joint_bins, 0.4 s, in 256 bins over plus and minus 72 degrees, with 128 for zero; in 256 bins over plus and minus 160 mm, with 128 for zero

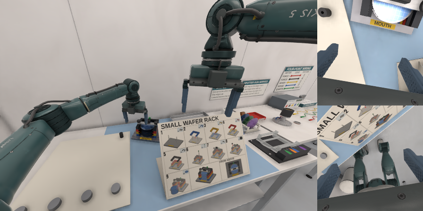R joints 133 20 -102 86 -50 96 -116, 413 -56 376, 0 0 -100, 0 -100 0, 110. L joints 90 37 -80 71 84 -96 36, 582 249 180, 7 0 -100, 4 -100 0, 105. Torso joints 411. Base. Camera 119 20 521, 88 19 -44, 21 -98 0

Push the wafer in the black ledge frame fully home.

done
